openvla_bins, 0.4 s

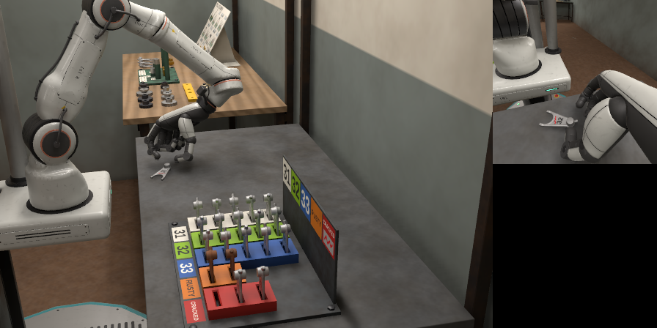R -234 -7 1702, -18 98 -8, -91 -14 39, 29, tips 23 31 155, 23 102 157, 9 62 105, -14 57 94, -30 56 84. Base. Camera 665, -2 -92 -38

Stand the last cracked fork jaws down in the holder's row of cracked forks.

128 128 126 128 128 128 55 128 128 128 128 128 128 128 128 128 128 128 128 128 128 128 128 128 128
